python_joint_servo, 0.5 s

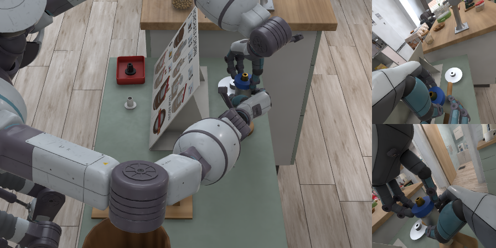R joints -45 142 64 100 128 -1 37, 800 81 898, -17 86 -49, 98 20 2, 41, tips 24 26 153, 30 87 154, 6 88 154. L joints 152 12 -123 74 115 -110 166, 798 88 967, 0 -1 -100, 46 -89 1, 49, tips 23 -20 153, 31 -90 155, 6 -89 154. Torso joints 291. Base. Camera 535 -1176 2013, 5 72 -70, 100 -7 0
right.servo_j([-0.793, 2.477, 1.116, 1.751, 2.226, -0.022, 0.637])
right.gripper.move(0.041)
right.move_thumb(0.024, 0.026, 0.153)
right.move_index(0.030, 0.087, 0.154)
right.move_middle(0.006, 0.088, 0.154)
left.servo_j([2.651, 0.216, -2.143, 1.290, 2.010, -1.918, 2.899])
left.gripper.move(0.049)
left.move_thumb(0.023, -0.020, 0.153)
left.move_index(0.031, -0.090, 0.155)
left.move_middle(0.006, -0.089, 0.154)
torso.move(0.291)
base.move(0.000, 0.000, 0.000)

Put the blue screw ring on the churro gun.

right.servo_j([-0.802, 2.480, 1.118, 1.744, 2.228, -0.034, 0.638])
right.gripper.move(0.026)
right.move_thumb(0.027, 0.076, 0.133)
right.move_index(0.029, 0.054, 0.142)
right.move_middle(0.007, 0.070, 0.148)
left.servo_j([2.646, 0.215, -2.147, 1.297, 1.988, -1.904, 2.872])
left.gripper.move(0.035)
left.move_thumb(0.028, -0.072, 0.135)
left.move_index(0.030, -0.056, 0.143)
left.move_middle(0.006, -0.071, 0.148)
torso.move(0.290)
